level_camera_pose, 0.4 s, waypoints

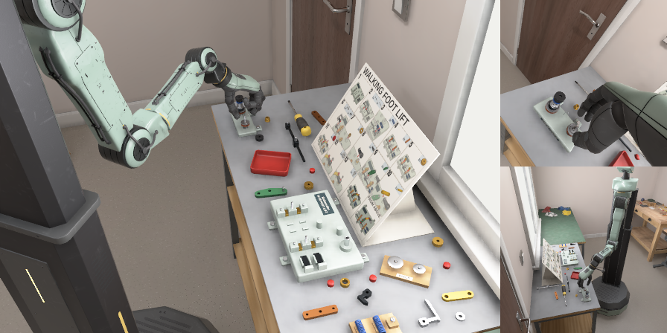R -61 887 1316, 3 100 2, 87 -3 49, 34, tips 19 30 149, 31 83 150, 8 83 150, -14 49 79. Base. Camera 965, -3 65 76, 100 5 0
R485722579503600502587497549034t500500500i500500500m500500500r500500500 B500500500

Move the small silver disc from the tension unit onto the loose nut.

R485727579502600501587497549034m499500500
